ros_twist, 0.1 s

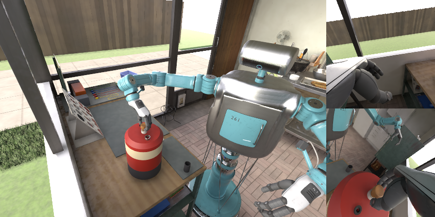R 450 -426 322, 0 1 -100, 32 95 1, 40, tips 15 19 124, 21 74 126, 4 74 125. L 563 102 359, -9 -54 -84, -98 18 0, 50, tips 15 -14 124, 21 -79 125, 4 -79 126. Base. Camera 949 -44 832, -73 -41 -55, -51 86 5

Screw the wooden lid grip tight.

right_twist: {linear: {x: 0.000, y: 0.000, z: 0.000}, angular: {x: 0.05, y: 0.00, z: 1.60}}
right_gripper: {position: 0.040}
right_thumb: {thumb_x: 0.000, thumb_y: 0.000, thumb_z: 0.000}
right_index: {index_x: 0.000, index_y: 0.000, index_z: 0.000}
right_middle: {middle_x: 0.000, middle_y: 0.000, middle_z: 0.000}
left_twist: {linear: {x: 0.000, y: 0.000, z: 0.000}, angular: {x: 0.00, y: 0.00, z: 0.00}}
left_gripper: {position: 0.050}
left_thumb: {thumb_x: 0.000, thumb_y: 0.000, thumb_z: 0.000}
left_index: {index_x: 0.000, index_y: 0.000, index_z: 0.000}
left_middle: {middle_x: 0.000, middle_y: 0.000, middle_z: 0.000}
cmd_vel: {linear: {x: 0.000, y: 0.000}, angular: {z: 0.00}}
